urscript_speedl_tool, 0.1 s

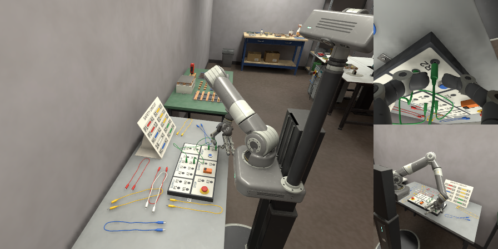R 230 920 1253, -34 90 -27, 62 0 -78, 18, tips 0 -22 158, 30 125 157, 0 19 160, -30 125 157. Base. Camera 1844, 1 51 86, 100 -2 0

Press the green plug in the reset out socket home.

speedl(in_tool([-0.008, 0.001, -0.004, 0.00, 0.62, 0.00]), a=5)
rq_move(226)
set_thumb([0.000, 0.000, 0.000])
set_index([0.000, 0.000, 0.000])
set_middle([0.000, 0.000, 0.000])
set_ring([0.000, 0.000, 0.000])
set_base([0.000, 0.000, 0.00])
